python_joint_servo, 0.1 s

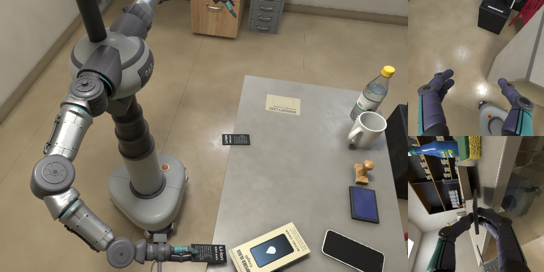R joints 84 90 65 72 19 -36 65, 371 -471 905, 91 27 -31, -30 -9 -95, 0, tips 0 -5 95, 8 6 96, -8 5 96. L joints 132 97 71 113 74 83 -56, 319 422 1013, 55 20 -81, 34 -94 0, 60, tips 0 36 96, 8 -35 97, -8 -35 97. Torso joints 292. Camera 438 -677 1654, -12 59 -80, 98 21 0
right.servo_j([1.472, 1.578, 1.137, 1.258, 0.339, -0.628, 1.138])
right.gripper.move(0.000)
right.move_thumb(0.000, -0.005, 0.095)
right.move_index(0.008, 0.006, 0.096)
right.move_middle(-0.008, 0.005, 0.096)
left.servo_j([2.307, 1.690, 1.235, 1.968, 1.284, 1.455, -0.971])
left.gripper.move(0.060)
left.move_thumb(0.000, 0.036, 0.096)
left.move_index(0.008, -0.035, 0.097)
left.move_middle(-0.008, -0.035, 0.097)
torso.move(0.292)

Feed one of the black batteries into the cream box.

right.servo_j([1.467, 1.553, 1.129, 1.203, 0.350, -0.662, 1.143])
right.move_thumb(0.000, 0.012, 0.085)
right.move_index(0.008, -0.008, 0.089)
right.move_middle(-0.008, -0.009, 0.089)
left.move_thumb(0.000, 0.035, 0.096)
